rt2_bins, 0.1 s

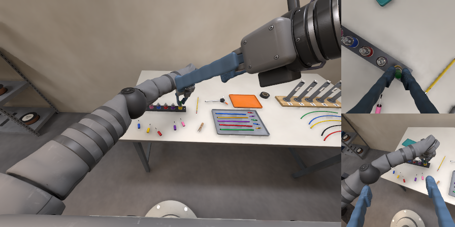R 352 -74 467, 56 46 -69, 51 -85 -16, 124. L 702 -54 71, 25 10 -96, 38 -93 0, 13. Camera 99 1 625, 67 1 -74, 2 -100 0

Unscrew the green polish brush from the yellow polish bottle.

0 128 128 128 128 128 128 0 128 128 128 128 128 128 201
